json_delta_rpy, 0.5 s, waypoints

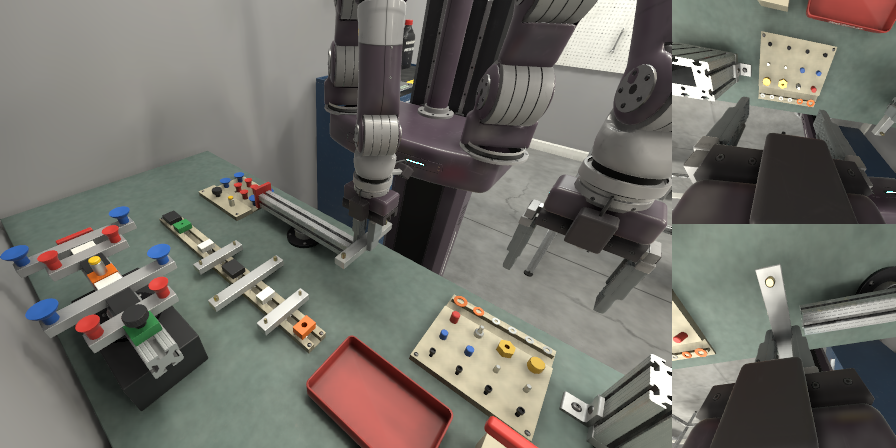R 303 69 93, -1 0 -100, 2 -100 0, 23. L 320 371 218, 0 1 -100, 0 -100 -1, 94. Base. Camera 710 333 501, -60 -51 -61, -66 75 3

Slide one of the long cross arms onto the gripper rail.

{"right": {"position": {"x": 0.3, "y": -5.3, "z": -1.5}, "rotation": {"roll": 0.2, "pitch": 0.1, "yaw": 0.0}, "grip": 0.00}, "left": {"position": {"x": 0.0, "y": -1.0, "z": 0.3}, "rotation": {"roll": -0.3, "pitch": 0.1, "yaw": 0.0}}, "base": {"forward": -0.2, "left": 0.1, "turn_left": 0.0}}
